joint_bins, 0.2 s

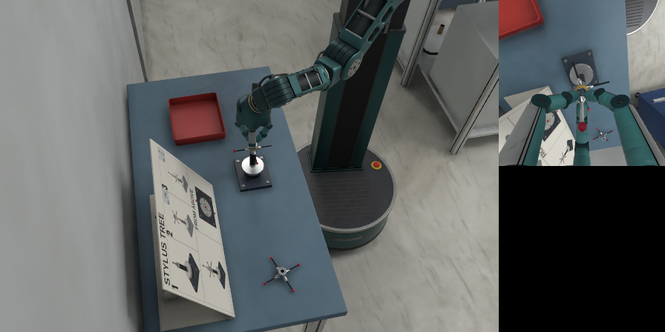R joints 49 41 69 -39 -99 -111, 369 -437 173, 0 1 -100, 62 79 1, 11, tips 0 -14 151, 12 7 152, -11 7 151. Torso joints 811. Base. Camera 1252 -513 1254, -59 4 -81, 6 100 1

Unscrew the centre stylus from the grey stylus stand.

133 111 160 161 162 50 0 128 132 126 124 126 125 132 125 125 128 128 128 128
